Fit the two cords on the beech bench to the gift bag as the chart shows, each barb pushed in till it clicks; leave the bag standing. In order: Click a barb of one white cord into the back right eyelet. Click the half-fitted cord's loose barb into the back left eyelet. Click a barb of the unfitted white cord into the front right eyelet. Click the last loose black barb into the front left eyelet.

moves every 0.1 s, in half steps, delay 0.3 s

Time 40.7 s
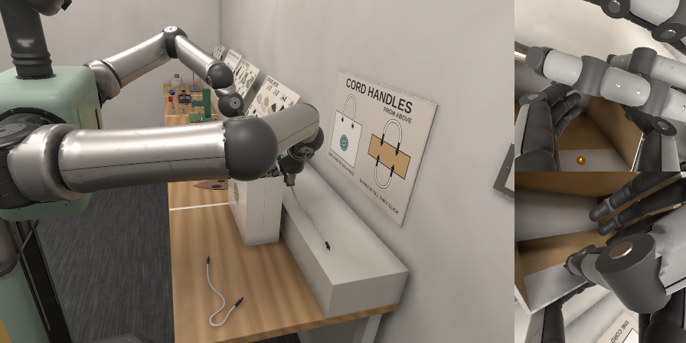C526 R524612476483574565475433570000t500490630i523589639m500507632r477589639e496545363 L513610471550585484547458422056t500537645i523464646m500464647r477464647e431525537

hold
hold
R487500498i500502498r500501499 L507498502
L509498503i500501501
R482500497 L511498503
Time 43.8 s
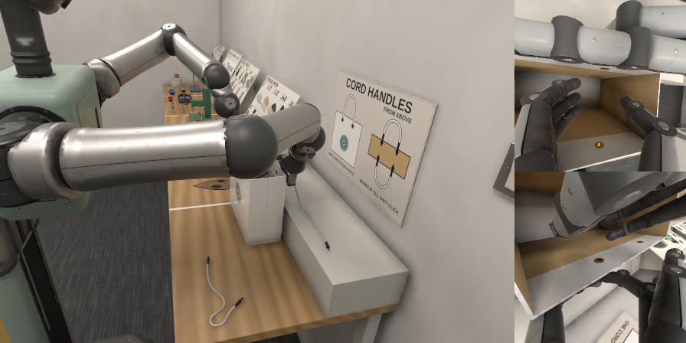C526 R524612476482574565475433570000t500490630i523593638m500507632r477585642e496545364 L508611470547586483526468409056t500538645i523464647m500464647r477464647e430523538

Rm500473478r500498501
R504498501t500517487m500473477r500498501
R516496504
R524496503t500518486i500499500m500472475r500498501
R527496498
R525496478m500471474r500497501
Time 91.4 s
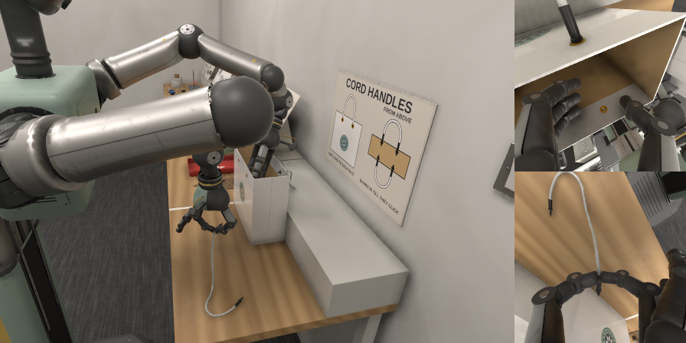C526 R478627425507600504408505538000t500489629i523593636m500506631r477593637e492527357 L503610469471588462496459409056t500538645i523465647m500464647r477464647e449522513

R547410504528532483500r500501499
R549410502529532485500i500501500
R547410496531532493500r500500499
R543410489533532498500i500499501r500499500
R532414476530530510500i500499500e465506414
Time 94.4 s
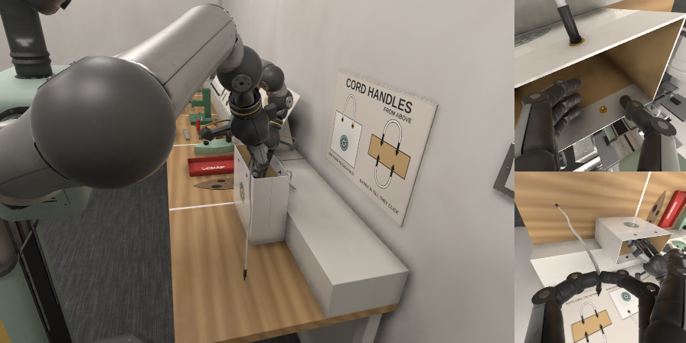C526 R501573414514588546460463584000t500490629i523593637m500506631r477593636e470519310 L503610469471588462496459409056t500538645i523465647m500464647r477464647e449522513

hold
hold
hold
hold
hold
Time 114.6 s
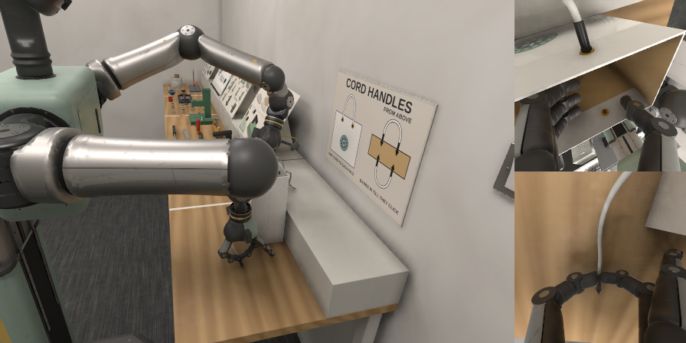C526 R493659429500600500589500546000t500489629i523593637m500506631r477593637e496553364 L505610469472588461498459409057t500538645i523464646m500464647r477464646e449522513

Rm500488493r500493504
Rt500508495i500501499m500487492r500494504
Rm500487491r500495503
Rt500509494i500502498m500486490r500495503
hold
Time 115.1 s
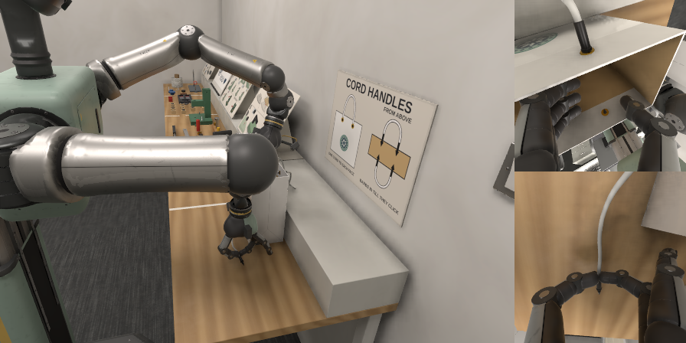C526 R493656429500600500589500546000t500489629i523588641m500506631r477585641e496551363 L505610469472588461498459409057t500538645i523464646m500464647r477464646e449522513

R499496498i500503498m500486491r500497501 L496496501
R496478493506494500500 L495484510497498497500
R492456488512486498500r500498501e497472457 L492472521496496495500
R488430481518480497500t500510494i500503498m500485490e494458431 L489476533498496494500
R486408475522474497500e486454406 L487486540499498496500
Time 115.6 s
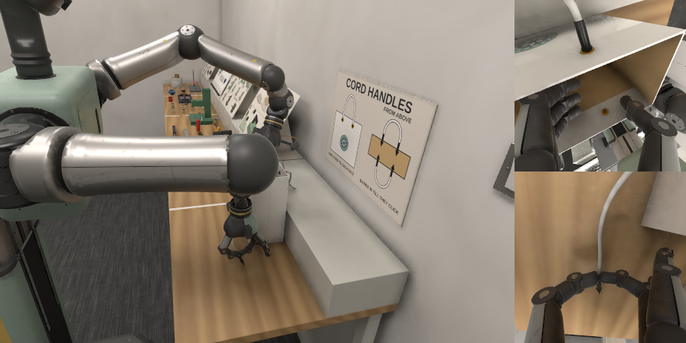C526 R493656429500600500589500547000t500489629i523585642m500506631r477579644e496551363 L505610469472588461498459409057t500538645i523464646m500464647r477464646e449522513

R485394471526470496500t500512492m500482487e476456388 L486498544499498498500
R482390470528468496500t500513491m500480485e465460385 L486506544
R482388481529464491500i500503498r500501499e460462395 L487508546
R478394496528462489500t500514491i500504497m500479484r500502499e461472414 L487508546
R476410524526460488500r500503498e475480451 L486508544501502502500
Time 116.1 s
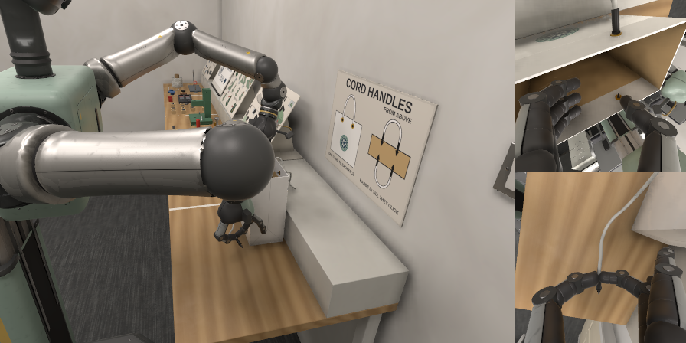C526 R490630423501597523574484566000t500490629i523586642m500506631r477578645e491538336 L502606481477588458499457410057t500538645i523464646m500464647r477464646e442520522

R473428550523458487500t500514490i500505497m500478483e491484490 L487508540501504504500
R471450578519458486500t500515489m500477482r500502499e511488530 L487508533502506506500
R471466597516458485500m500476481e524492559 L487506527504506505500
R471478609516460483500e529494581 L492504515
R467486612514462483500t500514490i500500499m500478483r500497501e527494590 L495500504
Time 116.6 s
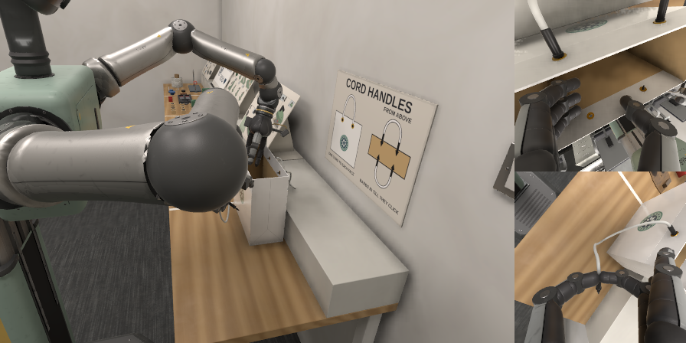C526 R484609430500590544545461580000t500490629i523587641m500506631r477581644e485533324 L499609491474588459498457410057t500538645i523464646m500464647r477464646e441519524

R468488614513464481500t500512492i500499500m500480486r500496502e523498597
R467488612515464481500t500514490m500478483e517500595
R472494607513468481500t500516488m500476480
R479504596509472483500t500517488m500475479
R486514584506476486500t500517487i500505497m500474478
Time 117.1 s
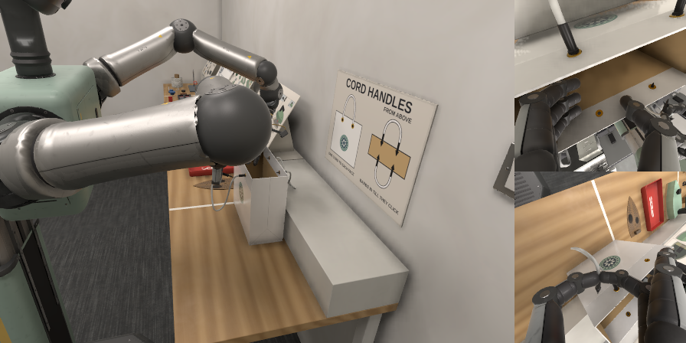C526 R475604463495583555503445584000t500490629i523585643m500505631r477579645e492530351 L498609494472588461497459409057t500538645i523464646m500464647r477464646e442519522

R491522572505482488500r500501500
R493528567503486489500t500516488m500475480e496512570
R497526559503488489500t500514490i500502499m500478483r500499500
R507518538502492493500t500516488m500476480
R515510516t500515489m500476481
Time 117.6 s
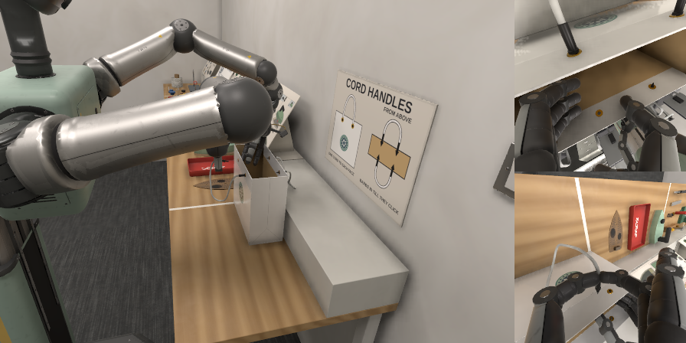C526 R472608486494582558478443579000t500490629i523588641m500505631r477579645e493533373 L498610494472588461497459409057t500538645i523464646m500464647r477464646e442519522

R513502502t500514490m500478484r500499500
R505500496t500510493i500499501m500483489r500498501
Rt500509494m500485490r500499501
hold
Ri500501499r500501500
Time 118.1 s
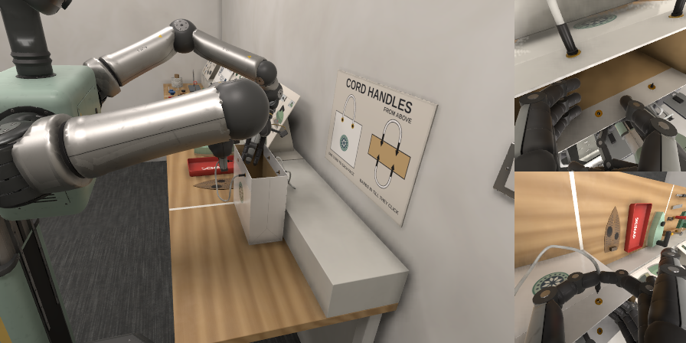C526 R474611492494581558474443578000t500490629i523588640m500505631r477577645e492534378 L498609494472588461497459409057t500538645i523464646m500464647r477464646e442519522

hold
hold
hold
hold
hold
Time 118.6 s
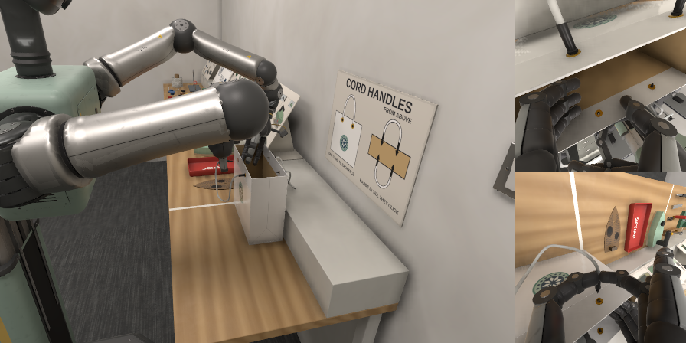C526 R474611492494581558474443578000t500490630i523585643m500506632r477577646e492535378 L498609494472588461497459409057t500538645i523464646m500464647r477464646e442519522

hold
R499498498499498498500
R506498498500496494500 L493498496
R515498500503492489500 L488498493
R517496501503494491500 L485498492
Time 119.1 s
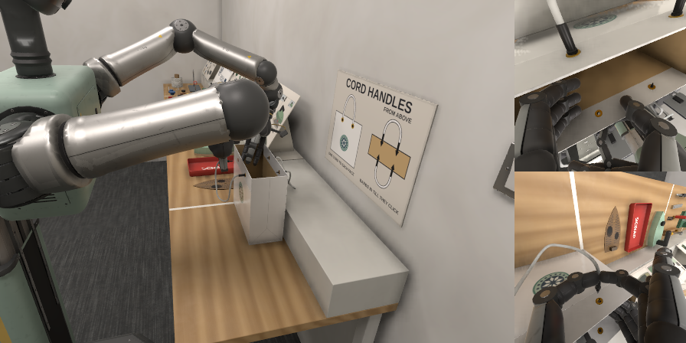C526 R474611492494581558473443578000t500490630i523584643m500506632r477577646e492534378 L498609494472588461497459409057t500538645i523464646m500464647r477464646e442519522

R515496502501498496500 L486498494
R513498502
R513500502 L495498497
R515498500 L494498495
R515496500 L492498494
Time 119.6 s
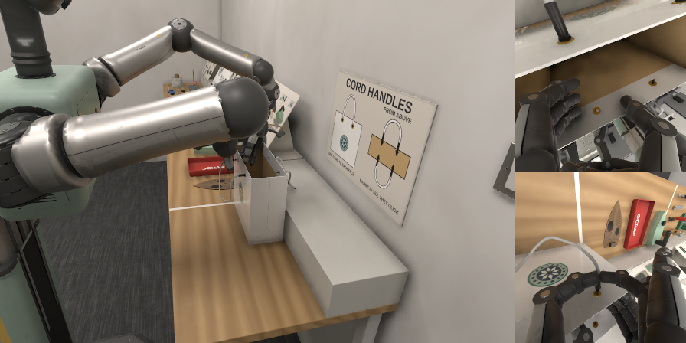C526 R478611493497581559467444576000t500490630i523584643m500506632r477577646e492534378 L495609493472588461497459409057t500538645i523464646m500464647r477464646e440518525

R508496500 L492498494
Rt500511493m500483488
Rt500512492m500481486r500501499
Rt500514490m500478483 Lr500501501
Rt500516489m500476481
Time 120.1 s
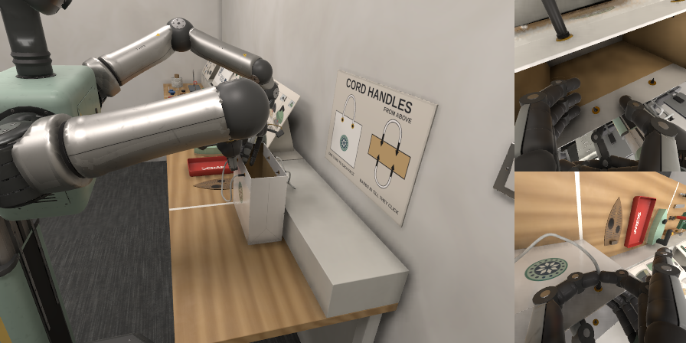C526 R481611493496581558467444576000t500490630i523584643m500506632r477577646e492534378 L495609493472588461496459409056t500537645i523464646m500464647r477463646e439518525

Rt500517487m500474478
Rt500519485m500472475
R510496499501502498500 L488500495499500502500r500502500
R516496499 L486500494
R519494500 L483502493
R521494500501502498500 L481504493t500502500
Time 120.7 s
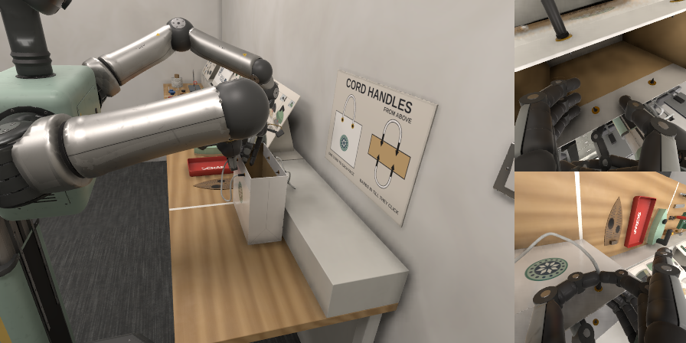C526 R481611493497581558467444576000t500491630i523584643m500505631r477578645e492534378 L495609493472588461496459409055t500537645i523464646m500464647r477463647e439518525

R523494499 L479504494t500503500r500504500
L479504494t500504500r500505500
R525494499 Lr500506500
Lt500505501
R518494499e499496498 L486506494t500505501r500507500
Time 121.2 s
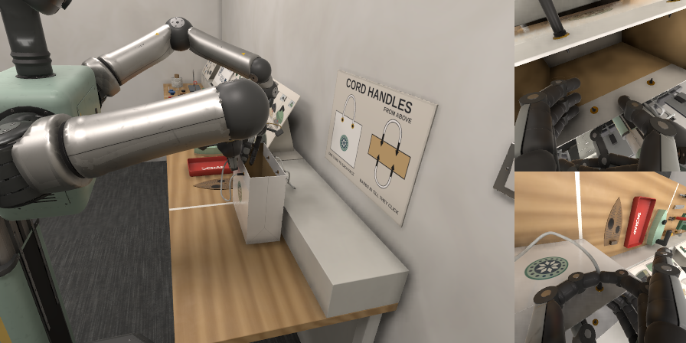C526 R481611493496581558466444576000t500491630i523584643m500505631r477578645e492534378 L494609493473588461495459409054t500535644i523464646m500464647r477461647e438518526

R515494500e499496498 L490506495t500506501
R510496499e500498500 L493506496r500508500
R506498498 L497504497
R503498497 L501502498t500504501
R499498496 L505502496
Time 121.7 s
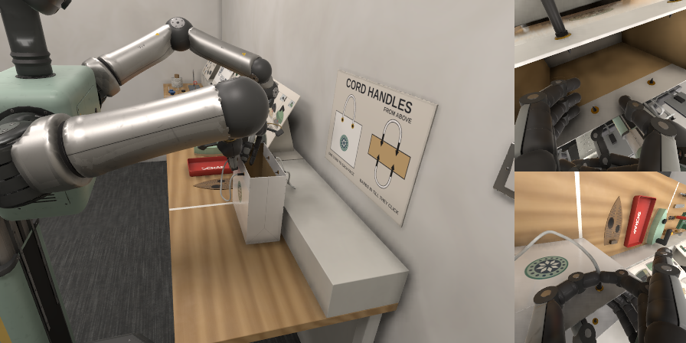C526 R481611493497581559466444576000t500491630i523584643m500505631r477578645e492534378 L495609493472588461496459409055t500537645i523464646m500464647r477463647e439518526

R495498497 L506500498
Rt500517487m500473478r500499501 L506498500t500499500r500499500
R495498497t500514490i500503498m500478483r500497501 L504498501t500497499r500496500
R494498495t500511492i500502499m500483488r500495502 L504500499
Rt500510493i500503498m500484489r500498501 Lr500497500
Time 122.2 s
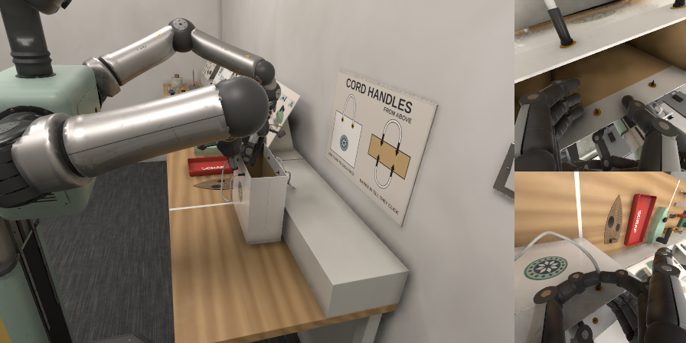C526 R481611493498581559467444576000t500491630i523584643m500505631r477578645e492534378 L496609493471587461497458409059t500541646i523464646m500464647r477469647e441518524

Ri500504497r500501500
R499498498 Lt500499500
Rr500502499
Ri500505497
hold
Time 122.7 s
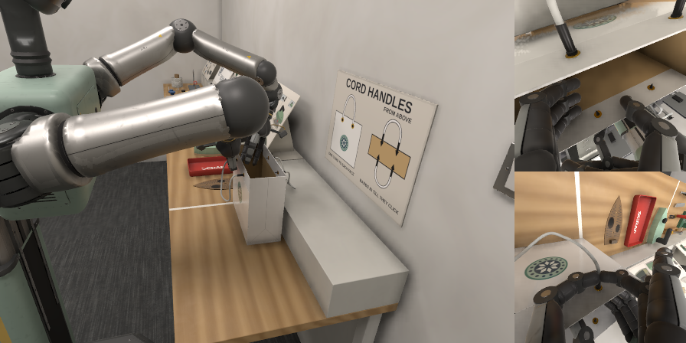C526 R481611493498581559467444576000t500490630i523584643m500506632r477576646e492534378 L497610493471587461497458409057t500538645i523464646m500464647r477465647e442519523

hold
hold
Rt500509493i500502499m500485489r500501499
Rt500504495i500504497m500493493r500509496
Rt500494499i500507495m500505497r500517491
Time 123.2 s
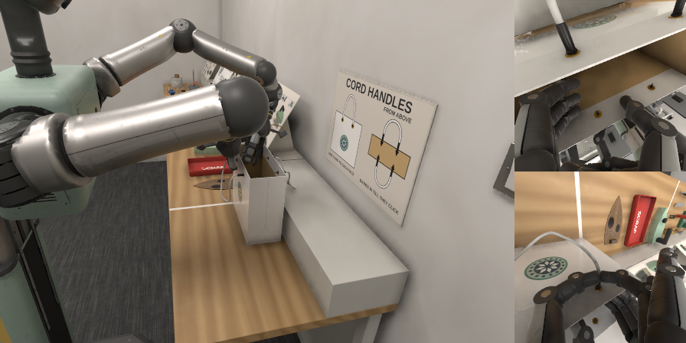C526 R481611493498581559467444576000t500490630i523588641m500506632r477577645e492534378 L497610493471587461497458409056t500538645i523464646m500464647r477465647e442519523

Rt500490500i500513490m500512499r500518489
Rt500489500m500513500r500516488
Rt500493500i500506495m500509501r500511491
Ri500504497
Rt500499500
hold
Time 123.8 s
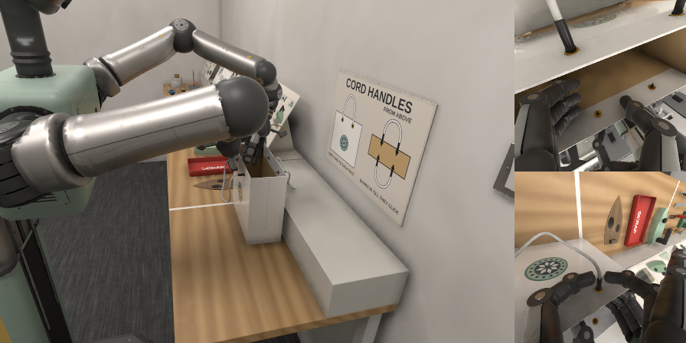C526 R481611493498581559467444576015t500483629i523599632m500515630r477596634e492534378 L497610493471587461497458409056t500538645i523464646m500464647r477465647e442519523

Ri500502498
R498492494 L497490497
R495476483 L499472498
R492460473 L501452498
R491450463499500498500 L502436499503500495500
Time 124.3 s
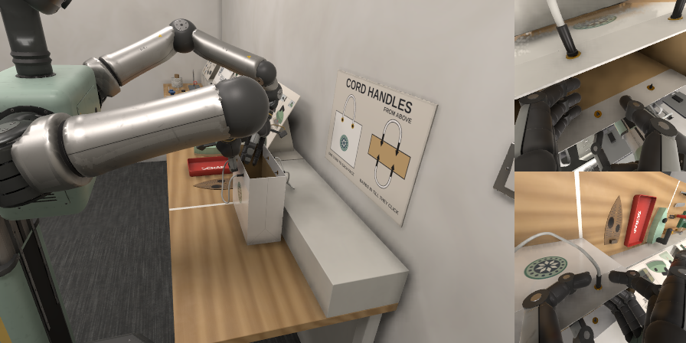C526 R481611493498581559467444576022t500479629i523601631m500519631r477602629e492534378 L497610493471587461497458409056t500538645i523464646m500464647r477465647e442519523

R490444455497502497500e491460465 L500430506505498490500
R490432447496502493500e485446459 L494434521508496479500
R490424440493502490500e481440458 L490442535510494465500
R490422438490504488500e476438457 L486450544512492457500
R489432445491504490500e474446464 L486460544512492457500
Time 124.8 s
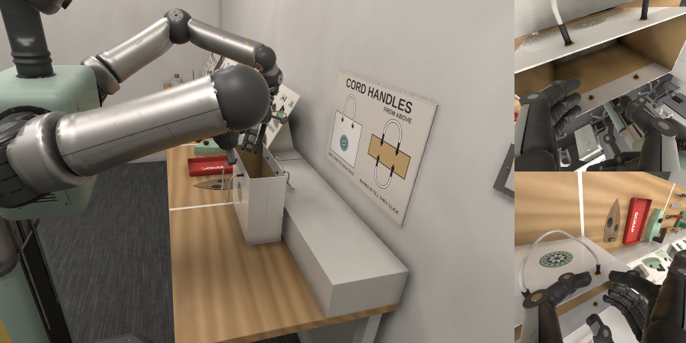C526 R479599484500581558466445577022t500479629i523601631m500519631r477603629e490523368 L498595495477590463495461408056t500538645i523464646m500464647r477465647e434509524

R493450456493502492500 L490470535510494465500e426518560
R497468470494502495500 L496478522509496474500e455524543
R502484485 L500490508505498488500e481516520
hold
hold
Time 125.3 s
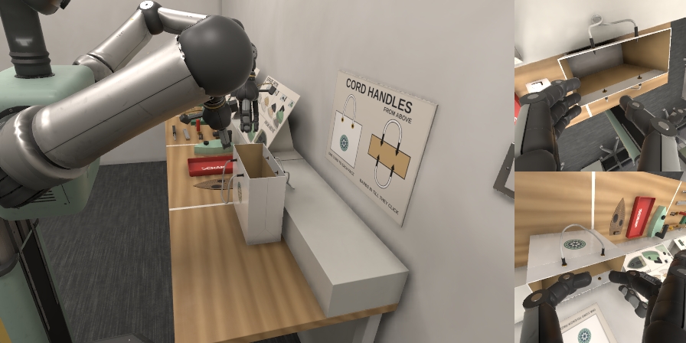C526 R477582470509585553463454581022t500479629i523601631m500519631r477603629e485511359 L496584506512595472489473404056t500538645i523464646m500464647r477465647e411510542

hold
R495498497
hold
R497498497
R497498497
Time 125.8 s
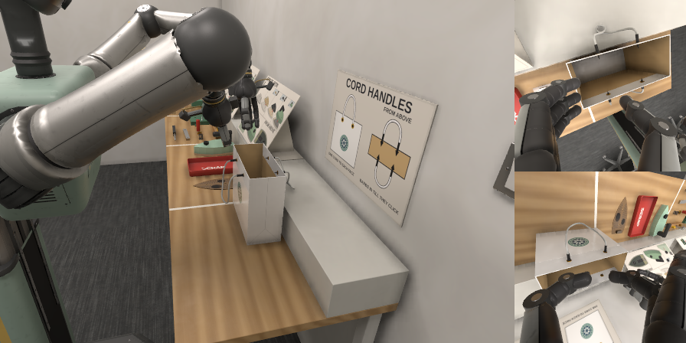C526 R478581469509585552464454581022t500479629i523601631m500519631r477603629e484510359 L497584507515595473489475404056t500538645i523464646m500464647r477465647e410510543

hold
hold
R499514509502500506500t500501500m500499500 L496512489497502505500
R500530521504502513500 L496528480495502512500
R504546532504502520500 L501536477495502516500
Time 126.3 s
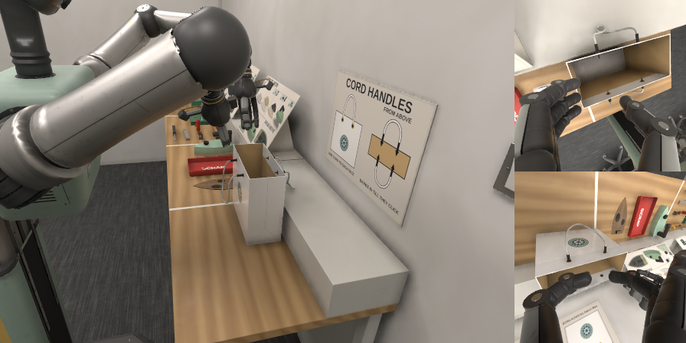C526 R478581469509585552464454581022t500479629i523601631m500519631r477603629e484510359 L497584507515595473489475404056t500538645i523464646m500464647r477465647e410510543

R506552540505502524500 L503536474495504516500
R505554543505502524500 L498538473495504516500
R502552541505502524500 L496536474495504516500
R502544533503502518500 L497534476495504516500
R504536526503502510500 L499536475495504518500
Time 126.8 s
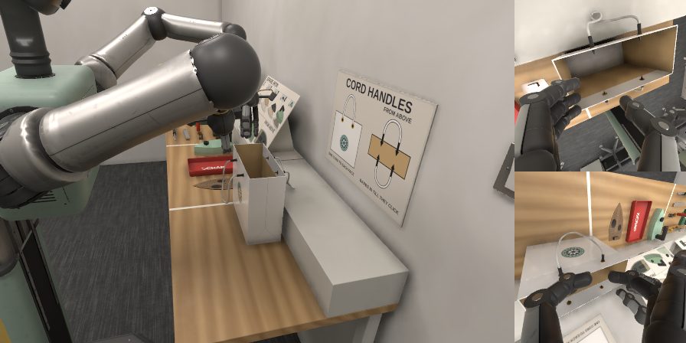C526 R478590476498584554472448581020t500480629i523601631m500518630r477603629e489519363 L497591502504595469490470405056t500538645i523464646m500464647r477465647e418512540

R507528523502500506500e505520522 L500534479495504518500
R506526519 L501530483496504516500
R505522517 L500528485496504516500
R505520515 L500528487496504516500
R504512507 L501528489496504516500
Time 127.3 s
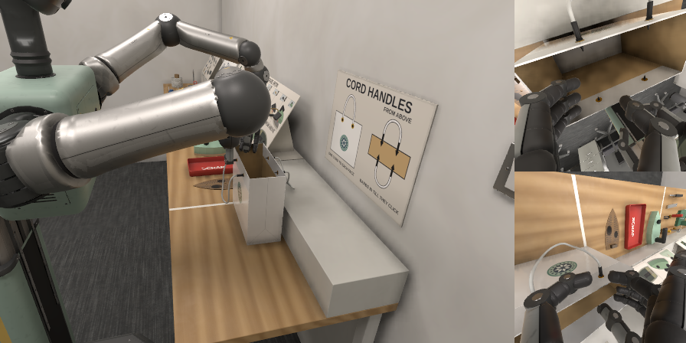C526 R479602486487582556480443580020t500480629i523601631m500518630r477603629e492530371 L496601496487593464492463407056t500538645i523464646m500464647r477465647e430516534

L501524489498504513500
L500514492499504509500
L498504494
hold
hold
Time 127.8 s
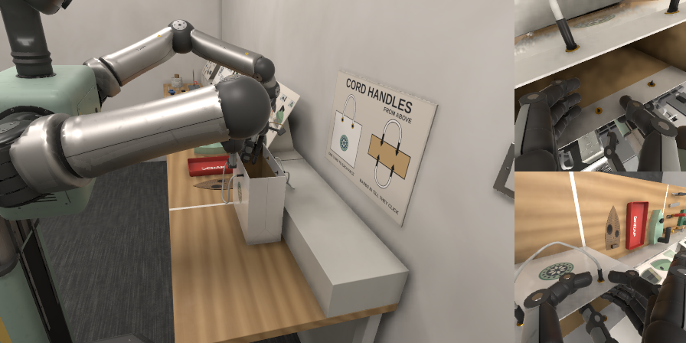C526 R481606490487582555480443580020t500480629i523601631m500518630r477603629e493533375 L497609494473588462494459409056t500538645i523464646m500464647r477465647e441520525

hold
hold
R501498498
hold
R499498498
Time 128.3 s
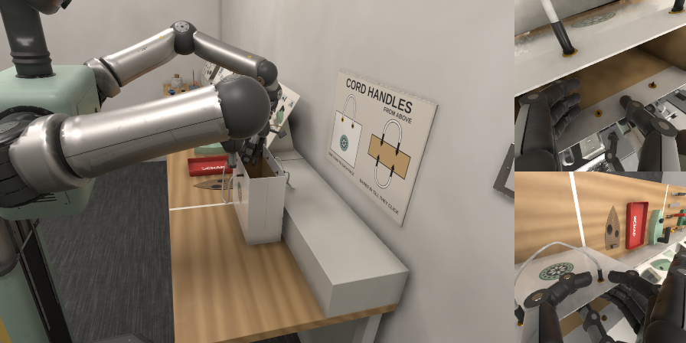C526 R481606490487582556480443580020t500480629i523601631m500518630r477603629e493533375 L497610493471588462494459409056t500538645i523464646m500464647r477465647e442520523

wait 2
R497506503
R494514508
R495518510
R495516510
R495516510
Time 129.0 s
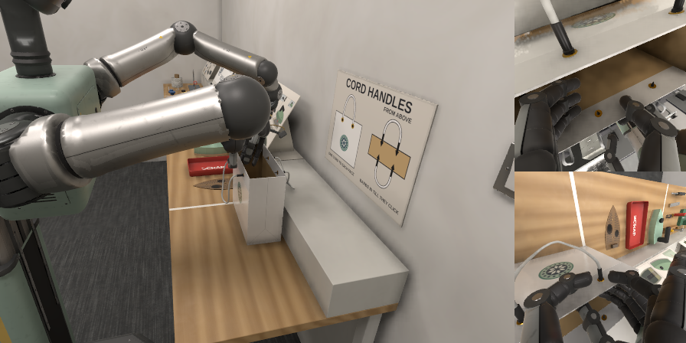C526 R481607490487582556480443580020t500480629i523601631m500518630r477603629e493533375 L497610493471588462494459409056t500538645i523464646m500464647r477465647e442520523

R494514508
R497508503
hold
hold
hold
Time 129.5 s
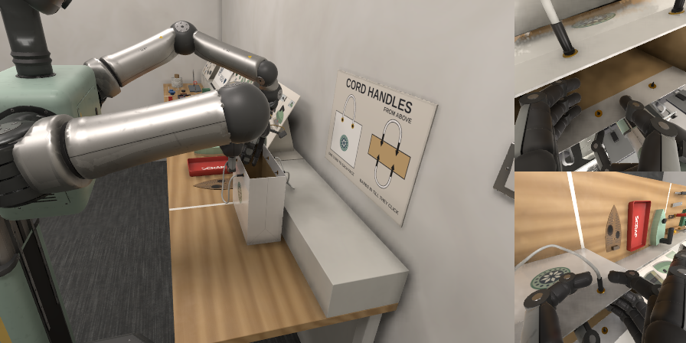C526 R480612493487582556480443580020t500480629i523601631m500518630r477603629e493536379 L497610493471588462494459409056t500538645i523464646m500464647r477465647e442520523

Rt500503500i500502498m500497500
R498498499t500505500m500495500
Rm500495500
Rt500504500m500495500
Rt500503500m500495500
Rt500504500m500495500
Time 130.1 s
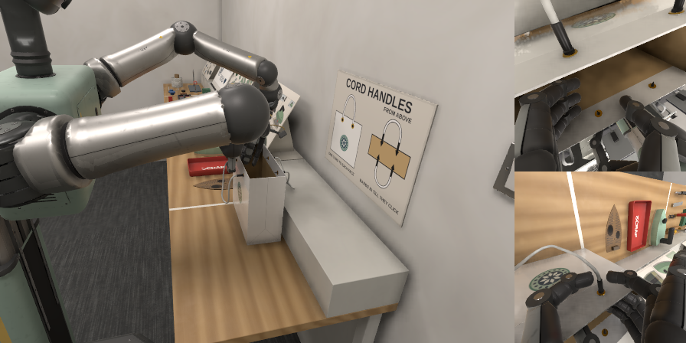C526 R480612494487582556480443580013t500484629i523600631m500514631r477603629e493537379 L497610493471588462494459409056t500538645i523464646m500464647r477465647e442520523

Rt500504500m500495500
Rt500504499m500495500
Rt500505499m500495500
Rm500495500
Rt500505499m500494499
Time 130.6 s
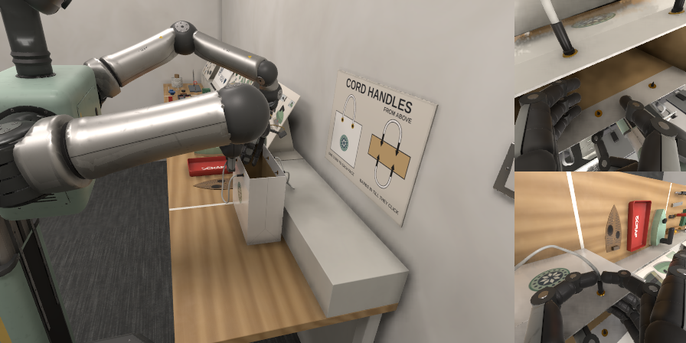C526 R480612494487582556480443580002t500488630i523600631m500508631r477603629e493537379 L497610493471588462494459409056t500538645i523464646m500464647r477465647e442520523

Rt500502498i500502498m500496497
Rt500505497i500500499m500493496r500497503
Rt500507495i500497503m500490493r500494505
Ri500494504m500489493r500494505
Ri500494504r500494505
